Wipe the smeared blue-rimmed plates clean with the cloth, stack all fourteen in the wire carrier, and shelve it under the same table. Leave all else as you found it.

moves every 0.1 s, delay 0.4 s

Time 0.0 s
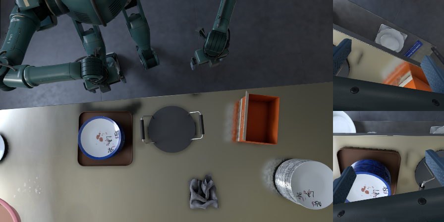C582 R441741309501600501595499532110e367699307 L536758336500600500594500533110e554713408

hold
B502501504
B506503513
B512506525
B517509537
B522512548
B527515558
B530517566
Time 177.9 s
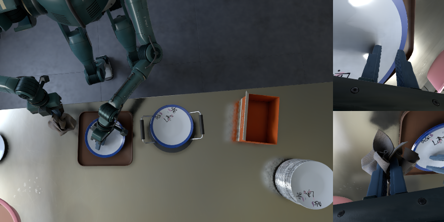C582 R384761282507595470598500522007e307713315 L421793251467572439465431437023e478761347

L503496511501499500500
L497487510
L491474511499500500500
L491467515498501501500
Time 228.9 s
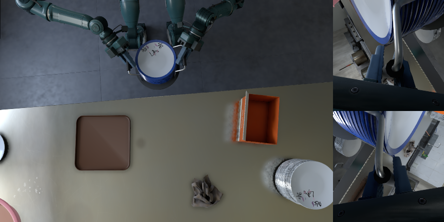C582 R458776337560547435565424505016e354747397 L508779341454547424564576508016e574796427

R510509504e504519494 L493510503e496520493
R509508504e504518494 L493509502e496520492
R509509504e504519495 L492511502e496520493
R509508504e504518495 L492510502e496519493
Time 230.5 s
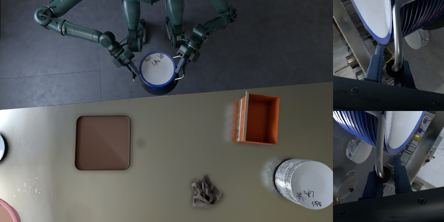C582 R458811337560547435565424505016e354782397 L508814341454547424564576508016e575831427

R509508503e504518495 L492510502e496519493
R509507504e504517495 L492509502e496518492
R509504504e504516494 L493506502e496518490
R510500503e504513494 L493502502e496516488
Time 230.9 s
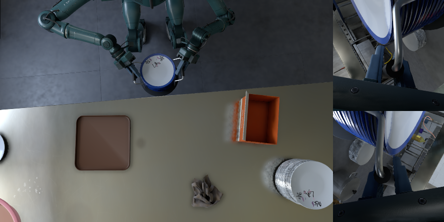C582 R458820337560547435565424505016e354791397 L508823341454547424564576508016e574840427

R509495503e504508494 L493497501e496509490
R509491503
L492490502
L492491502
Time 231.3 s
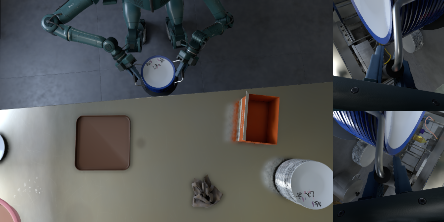C582 R458828337560547435565424505016e354799397 L508830342454547425564576508016e574848427

hold
hold
R509496504 L492497502
R509504504 L492505502
R509514504 L492516501
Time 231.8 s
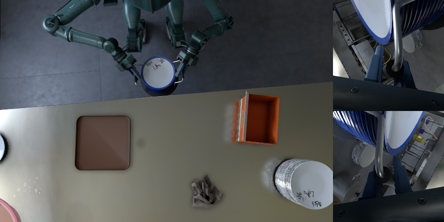C582 R458828337560547435565424505016e354802397 L508831342454547424564576508016e575851426

R509520504 L492522501
R510528504 L493529501
R510530504 L493532502
R510529505 L493530502
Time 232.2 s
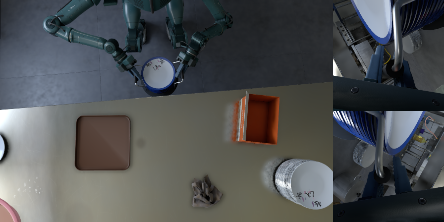C582 R458833337560546435565424505016e354803398 L508836342454546424564576507016e574852428

R510525505 L492526501
R510524504 L492524500
R510526504 L492527500
R510527504 L492528500
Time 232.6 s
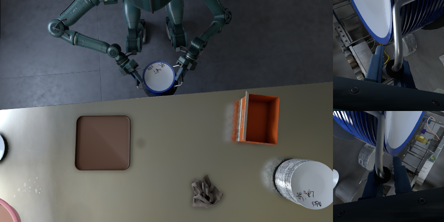C582 R458850337560546434565424505016e355812398 L508853342454546424564576507016e574856438

R510529502 L493529498
R510531500 L493531495
R511530498 L493531493e491506498
R511528496 L493528491e491505494
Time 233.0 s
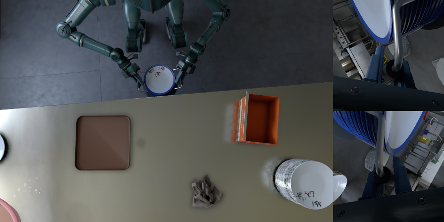C582 R458865337559547434565424505016e358830405 L508869342454546425564576507016e572859444

R511526493e520521505 L493526488e490504490
R511525491e521519503 L493525486e490504486
R512523489e522516499 L493524484e489503483
R512522487e522513495 L493523482e490501479
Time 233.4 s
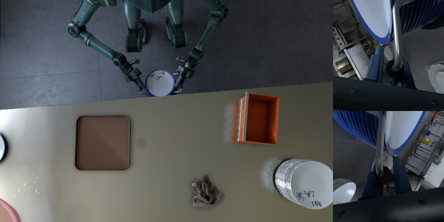C582 R458884335559547434565424505016e365847415 L509887340453546424564576507016e570861447

R512522485e522510491 L493522480e490499475
R512522485e522507487 L493521480e490497472
R513518486499498499500e520503484 L492518480e491494470
R513513487e517500483 L492514482
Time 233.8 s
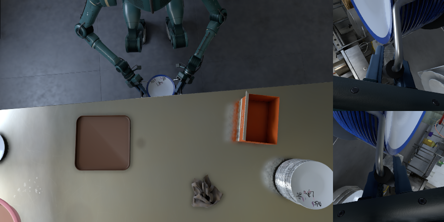C582 R459898331559547435565424505016e373855418 L509901336453546424564576507016e568861442

R512507490498498498500e513498485 L492507485
R512500493 L492500488
R511492496 L491493491
hold
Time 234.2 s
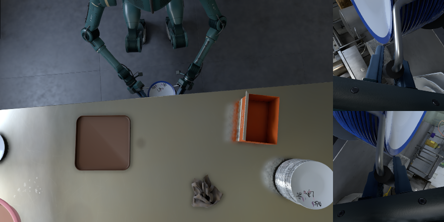C582 R459915324559548435565424504016e381858413 L510918329454546424564576507016e567859431

L491488494
hold
hold
B502500500
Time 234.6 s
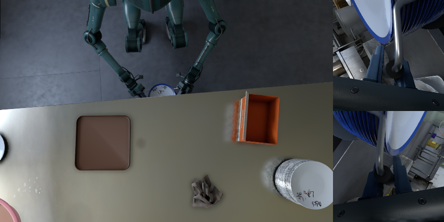C582 R460919321560548435565424504016e385857408 L510922327454547425565576507016e566855423

B509500500
B521499500
B534499500
B545498500
B553498500
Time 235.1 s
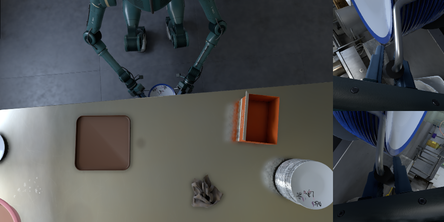C582 R460919321559548435565424504016e385857408 L510922326454547425565576507016e566855422

B559498500
B562498500
B562498500
B560498500
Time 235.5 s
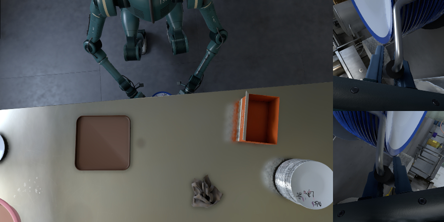C582 R461919305559548435565424504016e386857395 L511922310454547425565576507016e567855409

B554498500
B546498500
B535498500
B524499500
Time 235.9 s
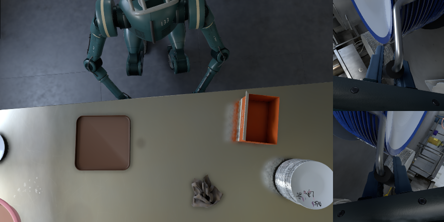C582 R463919277559548435565424504016e388857368 L513922283454547425565576507016e569855382

B512500500
hold
hold
hold
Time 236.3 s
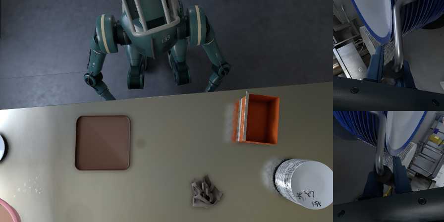C582 R464919258559548435565424504016e389857347 L514922264454546425565576507016e570855361

hold
hold
R511492499 L491494494
R511497499 L491499494
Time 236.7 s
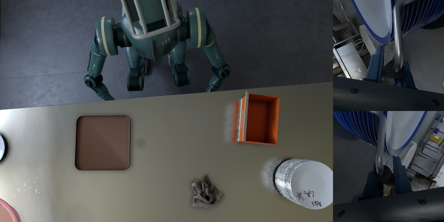C582 R464919257559548435565424504016e389857344 L515922262454547425565576507016e570855358

R511501499 L491503494
R511501499 L491503493
R511500499 L491502493
R511497499 L491499494
R511495498 L492496493
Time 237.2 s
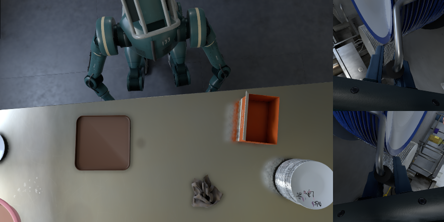C582 R464922257559548435565424504016e390857343 L515925262454546424565576507016e569855357

R511497499 L492498494
R511500499 L492501494
R511503500 L492503494
L492504494
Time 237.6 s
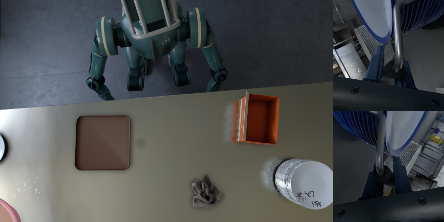C582 R464927257559547435565424505016e393857341 L515929262453546424564576506016e566854353

R510503500 L493503495501499500500
L493503496
hold
hold
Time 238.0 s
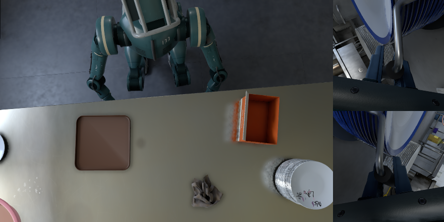C582 R464927257560546434564423505016e394857340 L514930262453545424564577506016e565853352

R506501500 L497501498
R502500499499498500528 L499501499501499501528
L500500499
hold
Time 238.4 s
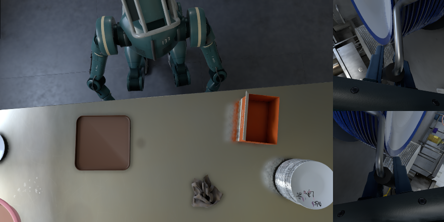C582 R464927257560546435564423505016e394857340 L514930261453545424564576506016e565854352

hold
hold
hold
R498500501 L501500501
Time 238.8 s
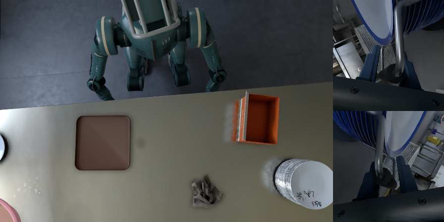C582 R465927256561546435564423506031e394856339 L514930261453545424563577507032e565854352

R495497505 L504497506
R491493510 L507494512
R487490514 L510491516
R485488517 L512488519
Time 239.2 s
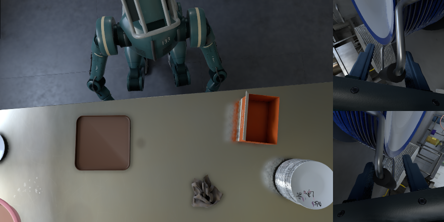C582 R465927256561545435564423507044e394856338 L514930261454545424563577507044e565854352

R485486518 L512486521
R486484518 L510485521500501500500
R489481520 L506481522
R491476522 L504476524
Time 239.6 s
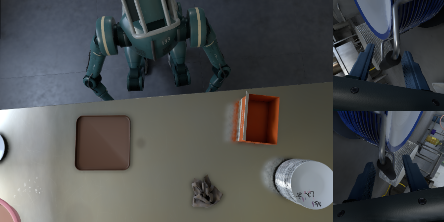C582 R460924261561546435564424507044e388856343 L518927267454546424564577507044e570855358

R493472523 L502473525
R494470523 L502471524
R495471522 L502471523
R496473521 L501473522
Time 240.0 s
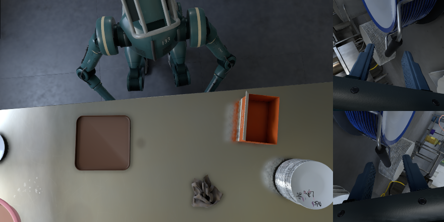C582 R455916270561546435564424507044e378857355 L521919277453546424564577507044e578856372

R497478517 L500478517
R498486511 L500486511
R499493505 L500493505
hold
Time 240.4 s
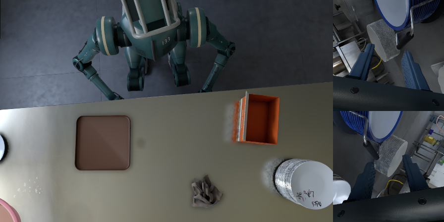C582 R452903280561546435564424507044e372856369 L522906287453546424564577507044e578859391

hold
hold
hold
hold
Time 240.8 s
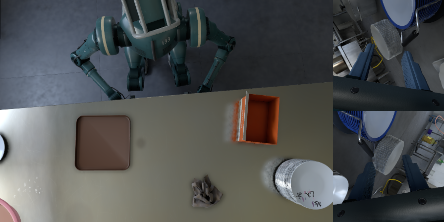C582 R451898284561546435564424507044e369855375 L522901291453546424564577507044e579858398

R500501500 L499500501
hold
hold
hold
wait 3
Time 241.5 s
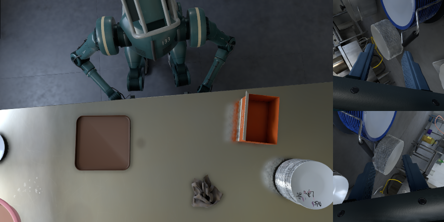C582 R451898284561545435564424507044e369855375 L522901291453545424564577507044e579859398

hold
hold
hold
hold
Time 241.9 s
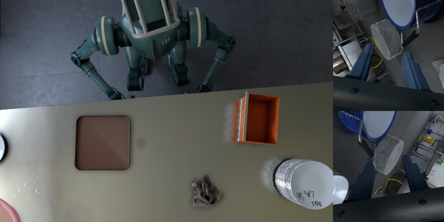C582 R451898284561545435564424507044e369855375 L522901291453545424564577507044e579859398

hold
hold
hold
hold
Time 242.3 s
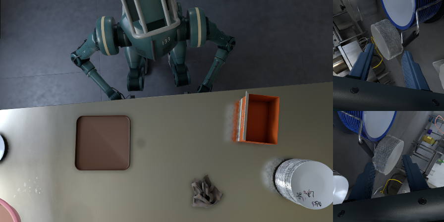C582 R451898284561545435564424507044e369855375 L522901291453545424564577507044e579859398

done
